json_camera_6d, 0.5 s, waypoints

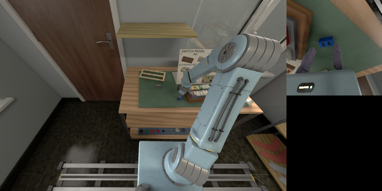R 288 8 742, -1 64 77, -67 57 -48, 51. Base. Camera 637, 0 -64 -77
{"arm": {"position": [0.288, 0.008, 0.742], "rotation": [0.741, 0.520, -0.425, -0.671, 0.568, -0.476], "gripper": 0.051}, "base": [0.000, 0.000, 0.000]}

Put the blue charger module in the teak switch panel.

{"arm": {"position": [0.287, 0.019, 0.763], "rotation": [0.741, 0.515, -0.430, -0.671, 0.571, -0.473], "gripper": 0.011}, "base": [0.000, 0.000, 0.000]}
